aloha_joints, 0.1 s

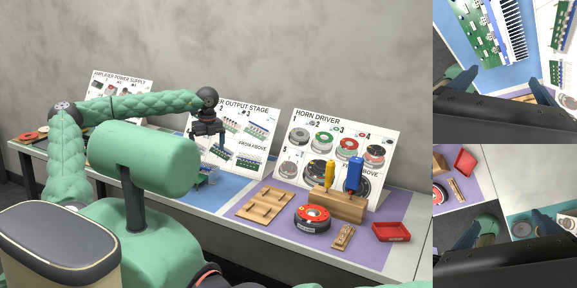R joints 154 65 -132 102 -64 103 -150, 644 -512 336, 0 0 -100, 0 -100 0, 110. L joints 112 56 -102 102 -77 93 -75, 769 338 147, 0 0 -100, 87 -50 0, 110. Torso joints 453. Camera -435 -538 828, 75 52 -40, 57 -82 0
[1.957, 0.970, -1.783, 1.776, -1.339, 1.626, -1.305, 1.00, 2.695, 1.142, -2.308, 1.775, -1.114, 1.802, -2.619, 1.00, 0.453]

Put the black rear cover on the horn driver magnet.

[1.966, 1.018, -1.804, 1.725, -1.352, 1.638, -1.250, 1.00, 2.695, 1.142, -2.308, 1.775, -1.114, 1.802, -2.619, 1.00, 0.453]
